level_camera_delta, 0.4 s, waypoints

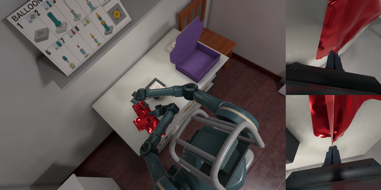R -298 1185 549, -44 87 24, -59 -7 -81, 2. L -183 1189 430, -79 60 12, -57 -63 -53, 2. Base. Camera 1247, -18 88 43, 98 20 0

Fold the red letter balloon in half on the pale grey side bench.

R513505498499502501498 L511509494496501502498 B500500500
